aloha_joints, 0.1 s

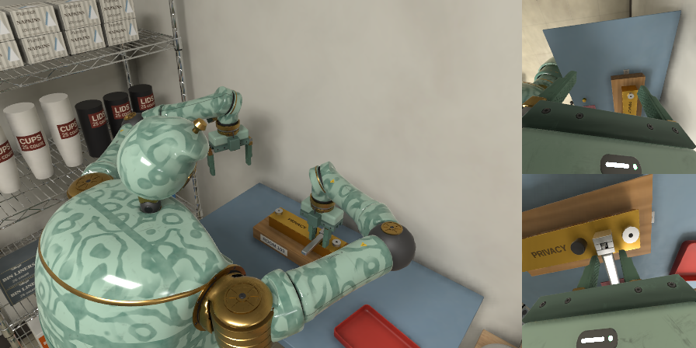R joints 102 25 -97 90 -119 102 33, 516 -101 955, -1 0 -100, 0 -100 0, 36. L joints 104 43 -74 102 150 -138 3, 480 213 1091, 1 0 -100, 94 -34 1, 110. Torso joints 301. Base. Camera -195 -528 1714, 62 56 -55, 67 -74 -1
[1.808, 0.759, -1.298, 1.786, 2.610, -2.403, 0.046, 1.00, 1.772, 0.439, -1.691, 1.576, -2.074, 1.778, 0.583, 0.33, 0.301, 0.000, 0.000, 0.000]

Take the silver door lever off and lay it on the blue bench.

[1.808, 0.759, -1.298, 1.786, 2.610, -2.403, 0.046, 1.00, 1.772, 0.437, -1.690, 1.572, -2.074, 1.780, 0.588, 0.00, 0.301, 0.000, 0.000, 0.000]
